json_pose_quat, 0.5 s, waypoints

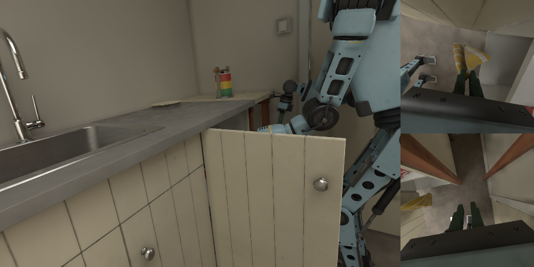R 394 -170 753, 26 3 -97, 9 -100 -1, 17. L 393 302 542, -1 0 -100, 100 -7 -1, 10. Base. Camera 7 1023 1064, 62 -74 -26, -78 -61 -12
{"right": {"position": [0.394, -0.170, 0.753], "rotation": [0.010, -0.990, -0.044, -0.131], "gripper": 0.017}, "left": {"position": [0.393, 0.302, 0.542], "rotation": [0.003, -0.731, -0.682, 0.002], "gripper": 0.010}, "base": [0.000, 0.000, 0.000]}

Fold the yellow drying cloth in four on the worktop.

{"right": {"position": [0.395, -0.170, 0.753]}, "left": {"position": [0.394, 0.302, 0.542], "gripper": 0.006}}
